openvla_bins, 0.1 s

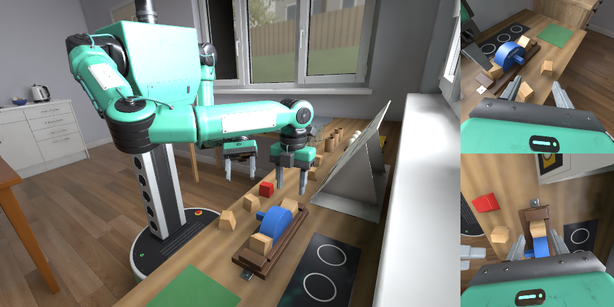R 171 95 616, 5 94 34, 79 16 -58, 54. L 31 72 689, -3 85 -53, -97 10 22, 67. Base. Camera 430, -8 -93 -37

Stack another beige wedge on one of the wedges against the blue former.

128 128 128 128 128 128 125 119 140 119 129 130 134 154 128 128 128
